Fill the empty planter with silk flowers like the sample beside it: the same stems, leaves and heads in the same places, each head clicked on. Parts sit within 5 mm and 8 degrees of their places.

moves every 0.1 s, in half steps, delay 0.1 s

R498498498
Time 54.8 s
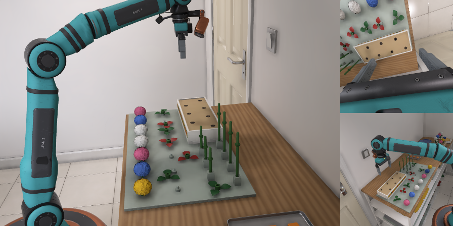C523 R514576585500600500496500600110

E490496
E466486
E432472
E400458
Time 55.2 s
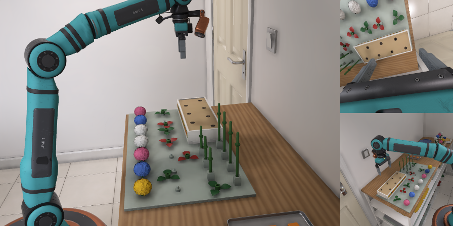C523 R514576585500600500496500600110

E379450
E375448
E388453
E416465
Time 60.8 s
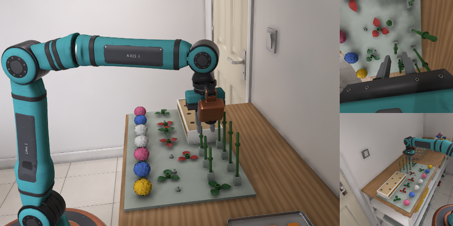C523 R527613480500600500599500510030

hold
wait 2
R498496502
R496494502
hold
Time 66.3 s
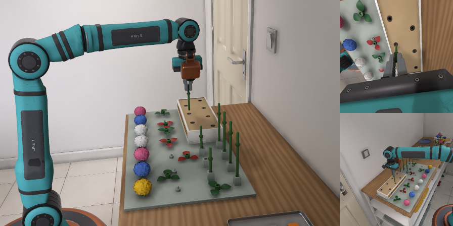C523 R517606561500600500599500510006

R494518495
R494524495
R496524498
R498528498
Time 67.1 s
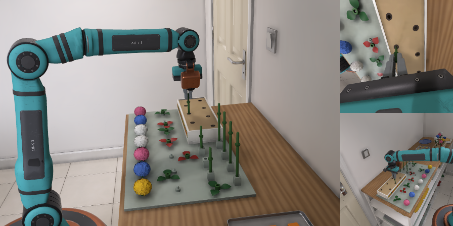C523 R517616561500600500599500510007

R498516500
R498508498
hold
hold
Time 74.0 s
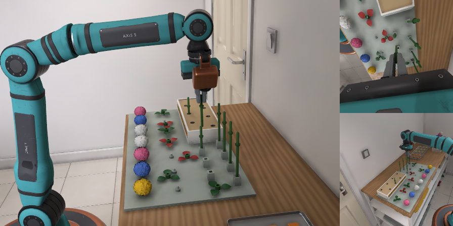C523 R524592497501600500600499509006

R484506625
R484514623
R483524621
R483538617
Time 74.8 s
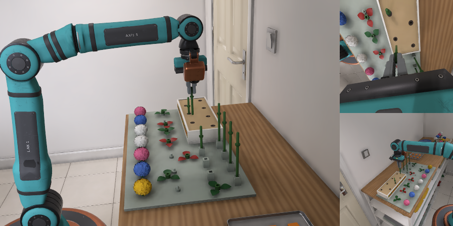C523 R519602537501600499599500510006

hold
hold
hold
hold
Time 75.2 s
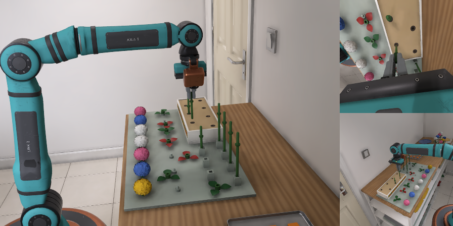C523 R519607539500600500599500510006

hold
R498498498
R498498496
hold
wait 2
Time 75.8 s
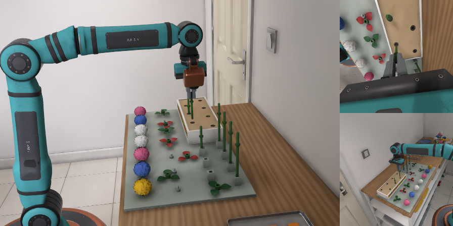C523 R519607539500600500599500510006

R498508500
R496518500
R496524500
R498522498
R498528498
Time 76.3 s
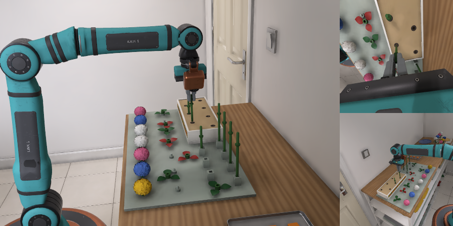C523 R519610539500600500599500510006

R498534498
R498536500
R498532500
R498524500
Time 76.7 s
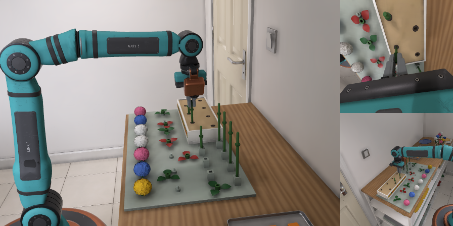C523 R519616539500600500599500510006

R498516500
R498508500
hold
hold
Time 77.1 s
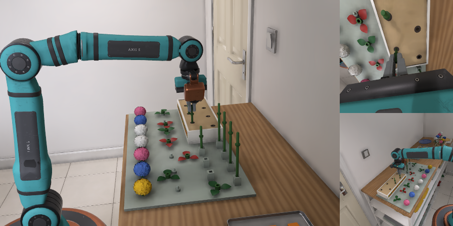C523 R519620539500600500599500510006

R498498498
hold
R498498500500500500523
R498498500
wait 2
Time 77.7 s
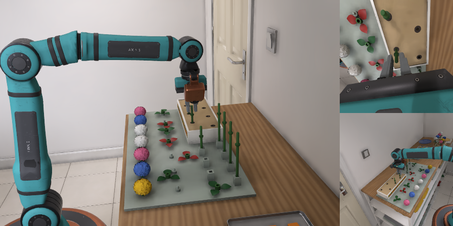C523 R519620539500600500599500510027

R498492500
R498468498
R499444492
R502436456
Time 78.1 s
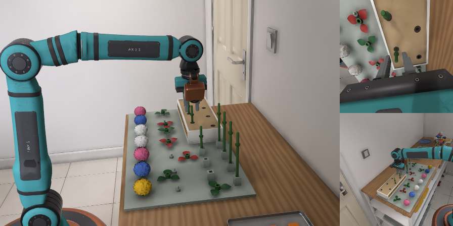C523 R519617539500600500599500510029

R510446417
R514468385
R517488373
R515504369
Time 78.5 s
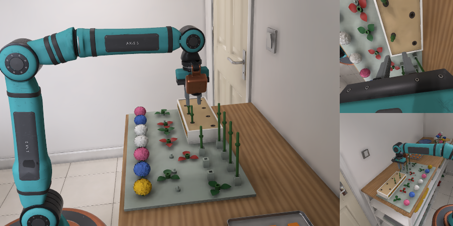C523 R521609527500600500599500510029

R517514373
R513520395
R508524422
R502518456
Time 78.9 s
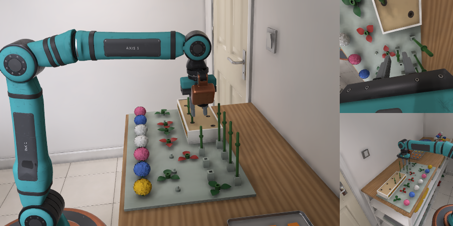C523 R524611504500600501599500510029

R500508482
hold
hold
hold
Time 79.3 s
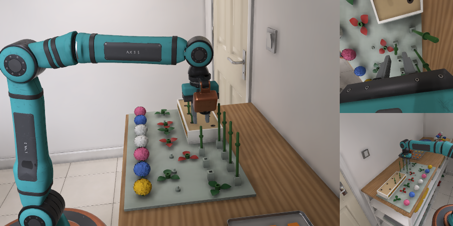C523 R525613499500600500599500510029

hold
hold
R498498502
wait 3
R498520500
R496540500
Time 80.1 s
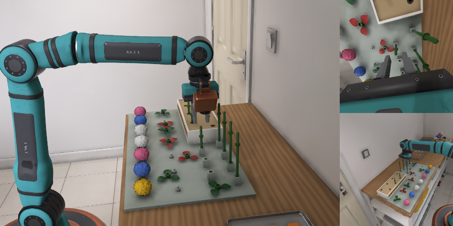C523 R525614499500600500599500510029

R496552500
R496544500
R496526500
hold
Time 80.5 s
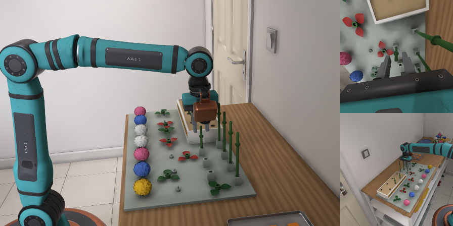C523 R524622499500600500599500510029

hold
hold
R498498502500500500477
hold
hold
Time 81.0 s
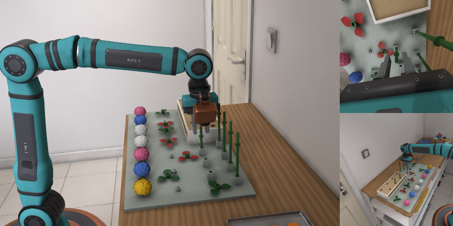C523 R524623499500600500599500510015

hold
hold
R498498500500500500497
R498484500
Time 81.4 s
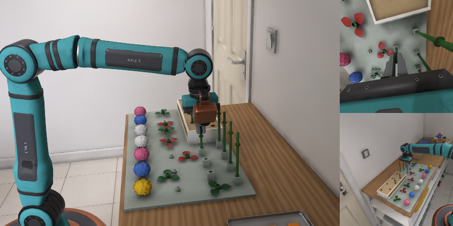C523 R524623499500600500599500510007

R498458500
R497426506
R497400514
R495386528
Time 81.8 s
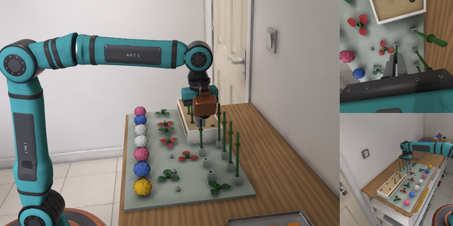C523 R524614499500600500599500510007

R494384544
R492392561
R490402577
R489416589
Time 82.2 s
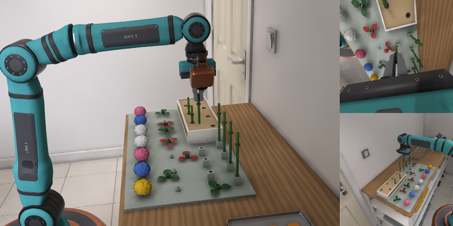C523 R523592510500600500599500510006

R486428601
R485442609
R484454617
R486468619
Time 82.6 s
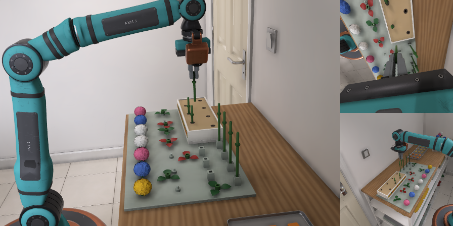C523 R521581529500600499600500510006

R486480623
R484492623
R484502623
R484516621
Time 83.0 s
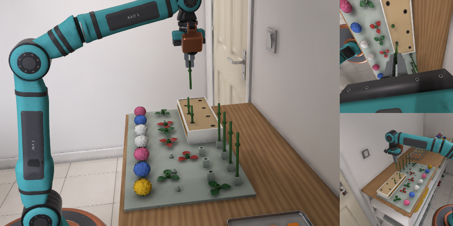C523 R518579552500600499599500510006

R484530619
R487546613
R488562603
R489578589
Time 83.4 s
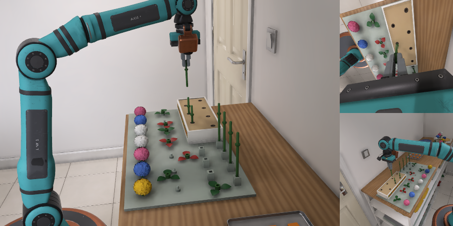C523 R516586573500600499599500510006

R489592573
R491592551
R493580527
R497554510
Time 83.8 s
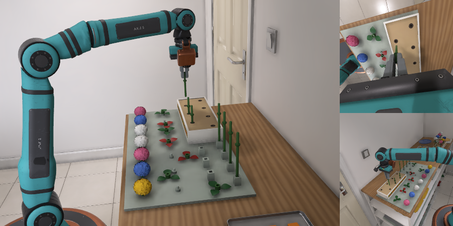C523 R515601583500600499599500510006

R498526500
hold
R498498498
hold
hold
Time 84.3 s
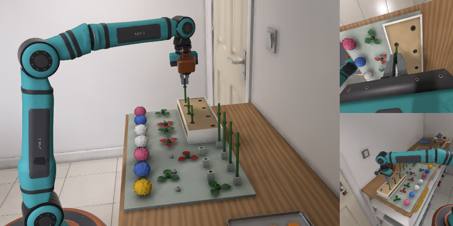C523 R515607584500600500599500510006

hold
hold
R498496496
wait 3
R498506498
R498516498
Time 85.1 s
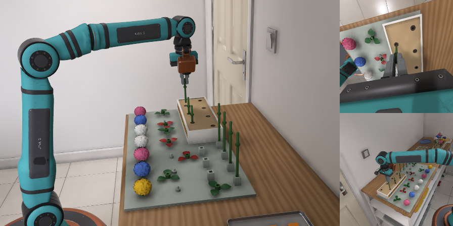C523 R515607584500600500599500510006

R496522498
R496524498
R496528500
R498532500
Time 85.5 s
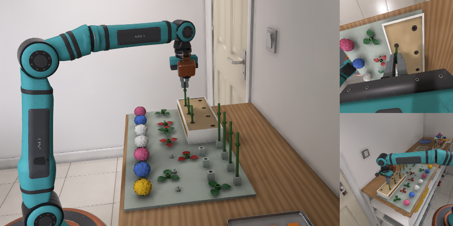C523 R515611584500600500599500510007

R498536498
R498534498
R498524498
R498516498
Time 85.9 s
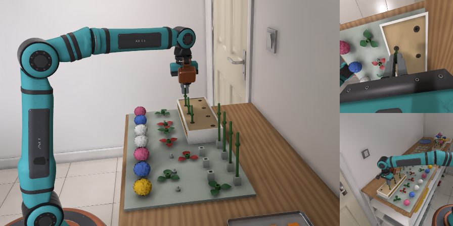C523 R515618584500600500599500510006

R498508498
hold
hold
hold
R498496498500500500523
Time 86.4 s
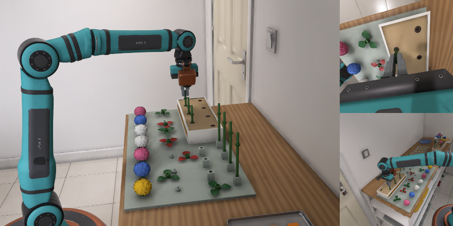C523 R515620584500600500599500510006

hold
hold
hold
R498484498
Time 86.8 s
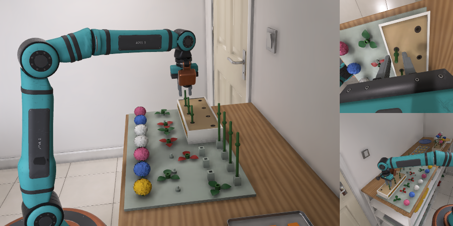C523 R515620584500600500599500510029

R498460498
R491440491
R480434480500496500500
R462458462500492500500
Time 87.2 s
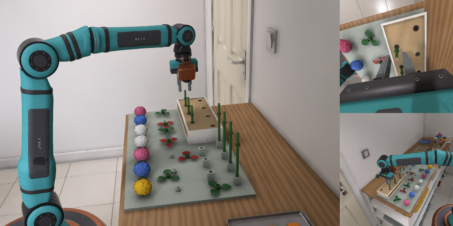C523 R514611583500600500599500511029

R442502443500490500500
R430542431500490500500
R425564429502490500500
R431578435500490500500
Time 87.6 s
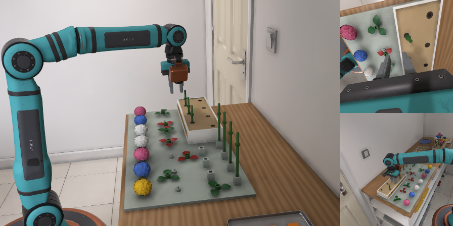C523 R504614573500600500599500516029

R441588443500490500500
R455586457500490500500
R471576472500492500500
R483552484
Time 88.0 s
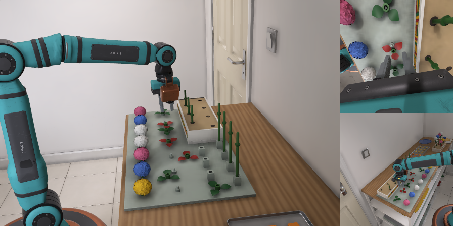C523 R494632563500600501597500523029

R493528494
hold
R498498500
hold
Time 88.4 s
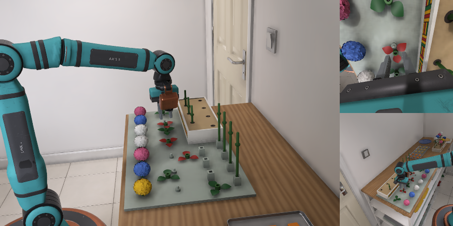C523 R493635563500600500597500524029

hold
R497512497
R497528497
R495534497
R496530499
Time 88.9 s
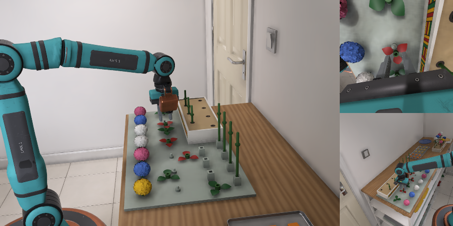C523 R493639563500600500597500524029

R496516499
hold
hold
hold
R498498500500500500482
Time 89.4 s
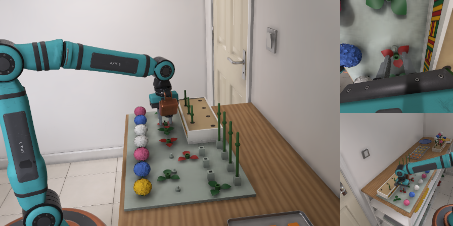C523 R492642563500600500597500524029

hold
hold
hold
R499486498
R499464498500500500496
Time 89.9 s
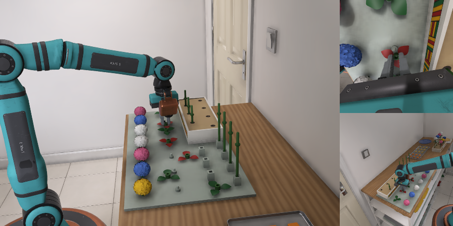C523 R492642563500600500597500524015

R501434502500502498500
R506408508500506500500
R518396519500508500500
R532396530500510500500
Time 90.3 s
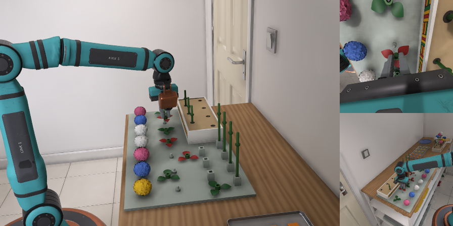C523 R493632563500600500598500522015

R546406543500510500500
R557416552500510500500
R564428560500510500500
R568440566500510500500
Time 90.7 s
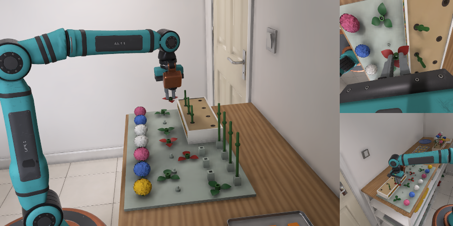C523 R501615570500600500599500516015

R565458564500510500500
R554480553
R536494534
R516500516
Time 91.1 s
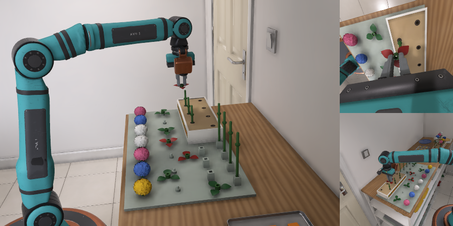C523 R513607582500600499599500510015

hold
hold
hold
hold
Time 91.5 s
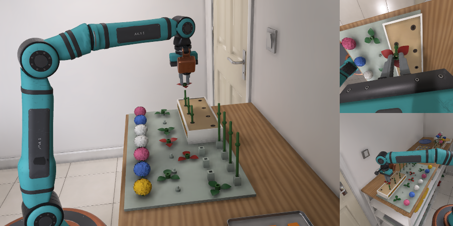C523 R515607584500600500599500510015

R498510500
R498522500
R498528500
R496528498
R496530498
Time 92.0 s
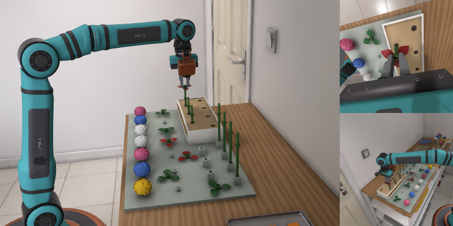C523 R515610584500600499599500510015

R498532498
R498532498
R498530498
R498522498
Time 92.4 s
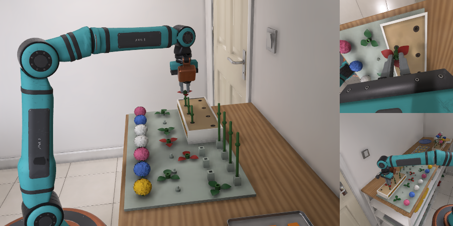C523 R515617584500600499599500510015

R498516498
hold
R498502498
hold
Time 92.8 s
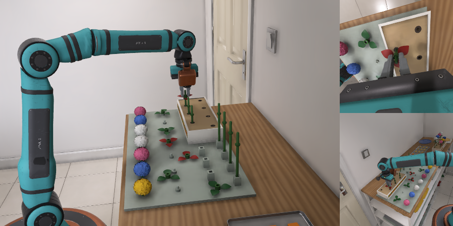C523 R515620584500600499599500510015

hold
R498498498500500500515
hold
hold
hold
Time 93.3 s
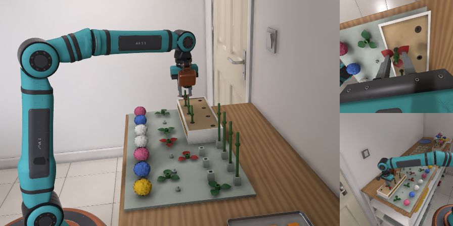C523 R515621584500600499599500510029

R498482498
R499454494
R496428476502506500500
R496416443502518500500
